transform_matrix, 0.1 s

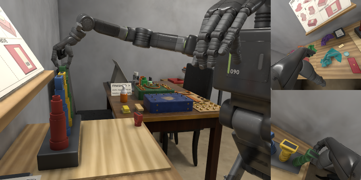R 581 -561 323, 0 0 -100, 91 -42 0, 20, tips 18 27 124, 24 62 126, 7 62 125, -10 43 56, -22 42 51. L 468 160 406, 0 0 -100, -100 0 0, 96, tips 15 12 123, 21 -106 124, 4 -106 125, -13 -107 122, -28 -104 102. Base. Camera 821 406 434, -54 -81 -22, -84 55 2
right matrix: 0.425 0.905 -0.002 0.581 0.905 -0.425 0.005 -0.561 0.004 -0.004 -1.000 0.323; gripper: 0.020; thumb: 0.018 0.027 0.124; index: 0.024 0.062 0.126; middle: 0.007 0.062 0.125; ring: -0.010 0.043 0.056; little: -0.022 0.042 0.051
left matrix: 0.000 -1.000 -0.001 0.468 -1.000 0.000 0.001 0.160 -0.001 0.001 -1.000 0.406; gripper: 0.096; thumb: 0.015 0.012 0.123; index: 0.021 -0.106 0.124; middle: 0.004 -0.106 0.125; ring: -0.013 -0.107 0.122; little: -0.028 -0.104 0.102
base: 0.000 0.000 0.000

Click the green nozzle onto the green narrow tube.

right matrix: 0.424 0.906 -0.002 0.581 0.906 -0.424 0.004 -0.561 0.003 -0.004 -1.000 0.320; gripper: 0.005; thumb: 0.023 0.066 0.106; index: 0.021 0.041 0.117; middle: 0.005 0.045 0.117
left matrix: 0.000 -1.000 0.000 0.468 -1.000 0.000 0.001 0.160 -0.001 0.000 -1.000 0.406
